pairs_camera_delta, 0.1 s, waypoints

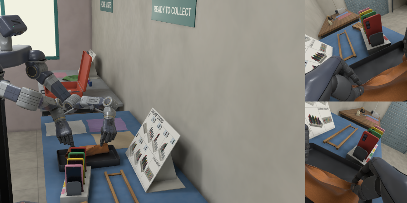R -417 232 1766, 25 92 29, 33 20 -92, 0, tips 14 40 123, 17 53 125, 7 45 63, -10 43 55, -22 42 50. L -268 231 1813, -27 96 12, -32 -20 93, 1, tips 16 -29 124, 19 -44 123, 6 -45 63, -10 -43 55, -22 -42 51. Base. Camera 820, 4 -96 -28

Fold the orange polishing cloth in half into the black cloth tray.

R: position x=+1 y=+7 z=-4 rotation rx=+1.1 ry=+0.0 rz=+0.4 thumb thumb_x=+3 thumb_y=+13 thumb_z=-5 index index_x=+2 index_y=-13 index_z=-5 middle middle_x=+0 middle_y=+0 middle_z=+0 ring ring_x=+0 ring_y=+0 ring_z=+0 little little_x=+0 little_y=+0 little_z=+0 | L: position x=+2 y=+5 z=-4 rotation rx=-0.8 ry=+0.1 rz=-0.5 grip=-1 thumb thumb_x=+0 thumb_y=-17 thumb_z=-5 index index_x=+1 index_y=+12 index_z=-6 middle middle_x=+0 middle_y=+0 middle_z=+0 ring ring_x=+0 ring_y=-1 ring_z=+0 little little_x=+1 little_y=+0 little_z=+0 | base forward=+0 left=+0 turn_left=+0.0
